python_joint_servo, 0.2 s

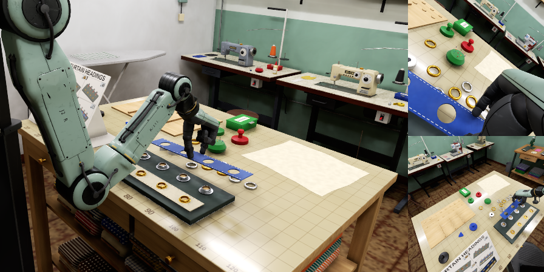R joints -58 7 126 0 -96 -1, 322 420 113, 1 0 -100, 52 86 0, 21, tips 19 28 149, 21 82 151, 8 54 76, -14 51 67. Torso joints 704. Base. Camera 540 -622 595, -18 91 -37, 97 22 7
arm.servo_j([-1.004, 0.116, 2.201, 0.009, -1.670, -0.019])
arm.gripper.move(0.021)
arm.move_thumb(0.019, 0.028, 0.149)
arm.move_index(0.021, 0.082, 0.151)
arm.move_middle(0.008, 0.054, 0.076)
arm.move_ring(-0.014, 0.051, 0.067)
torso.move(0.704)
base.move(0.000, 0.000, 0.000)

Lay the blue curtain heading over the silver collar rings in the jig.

arm.servo_j([-1.123, 0.078, 2.228, -0.057, -1.666, 0.071])
arm.gripper.move(0.005)
arm.move_thumb(0.022, 0.058, 0.140)
arm.move_index(0.025, 0.053, 0.141)
arm.move_middle(0.008, 0.054, 0.075)
